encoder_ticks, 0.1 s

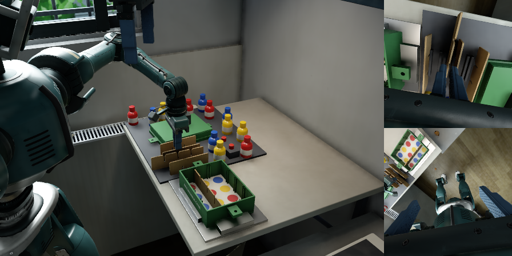R joints 158 6 -119 67 -23 106 -127, 351 -25 1410, 0 0 -100, 0 -100 0, 110. L joints 100 84 -115 122 83 -77 67, 339 369 952, 0 0 -100, -47 88 0, 8. Torso joints 456. Base. Camera 529 -637 1597, -12 86 -49, 99 13 -1
3850,2119,700,2811,1789,3257,598,110,3187,3007,737,3441,2988,1174,2812,8,456,0,0,2048

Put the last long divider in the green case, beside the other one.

3850,2119,700,2811,1789,3257,598,110,3185,3012,736,3442,2984,1176,2818,9,456,0,0,2048
